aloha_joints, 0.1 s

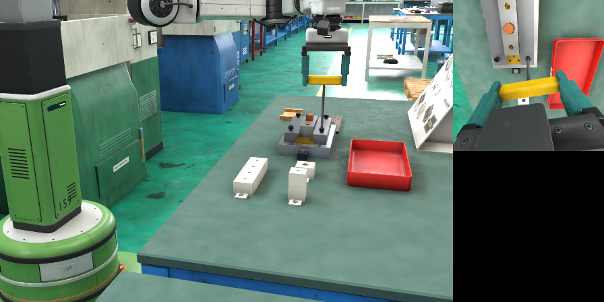R joints -46 86 79 99 -88 -101 -153, 792 -31 188, 0 0 -100, 98 19 0, 83. Torso joints 386. Base. Camera 911 -1238 398, -28 91 -31, 96 29 -1
[-0.801, 1.508, 1.384, 1.722, -1.532, -1.764, -2.677, 0.88, 0.386, 0.000, 0.000, 0.000]

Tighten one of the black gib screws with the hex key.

[-0.801, 1.498, 1.391, 1.723, -1.522, -1.758, -2.614, 0.78, 0.386, 0.000, 0.000, 0.000]
